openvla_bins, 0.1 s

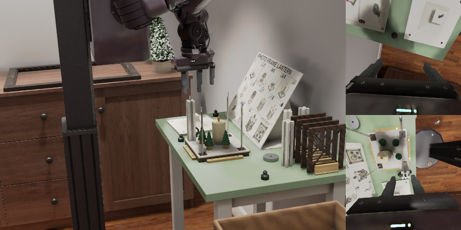R 68 -90 1776, 5 95 31, -97 12 -21, 40. L 113 -134 2154, 4 95 31, -90 17 -40, 110. Base. Camera 682, -4 -95 -31

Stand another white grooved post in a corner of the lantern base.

143 124 122 128 132 130 94 128 128 128 128 128 128 255 128 128 128
